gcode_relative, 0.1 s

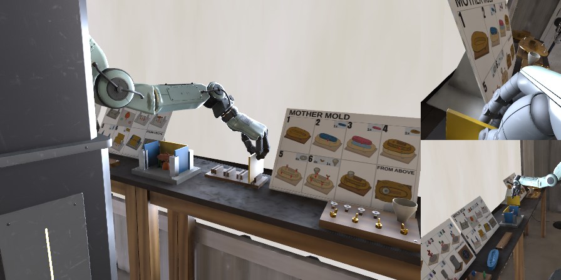R -84 -711 113, 5 -34 -94, -97 -25 4, 1, tips 19 44 148, 31 65 150, 8 65 149, -13 48 76. Base. Camera -681 118 402, 69 -69 -23, -70 -71 1

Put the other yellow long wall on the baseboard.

G91 G1 X1.5 Y0.9 Z12.0 A0.0 B0.0 C0.5 S0.0
M100 (ring) 0.0 0.0 -0.9
